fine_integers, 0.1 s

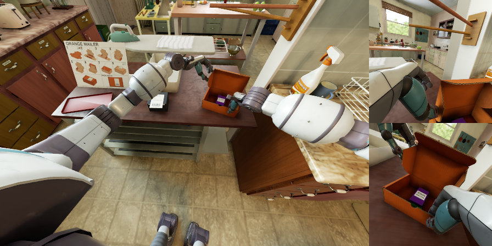R 736 -87 58, 3 16 -99, 100 -4 2, 0, tips 20 48 152, 26 65 154, 5 65 153. L 888 97 167, 12 -68 -73, -97 6 -21, 56, tips 22 -19 153, 30 -95 155, 6 -96 154. Base. Head 18 55. Camera 176 23 625, 55 18 -82, 31 -95 0
73575,-8660,5843,-21830,-21086,-2043,0,2014,4820,15219,2624,6533,15425,527,6517,15285,88772,9695,16700,17048,-19785,8887,5572,2237,-1932,15315,2956,-9517,15458,571,-9572,15406,0,0,0,3162,9586

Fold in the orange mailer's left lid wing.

73361,-8685,4564,-21787,-21084,-1865,0,2429,7340,14124,2859,4635,14615,673,5965,14942,88454,8398,16278,16293,-18930,8328,5588,2356,-1942,15318,2953,-9533,15461,563,-9536,15399,-12,-6,-1,3164,9585
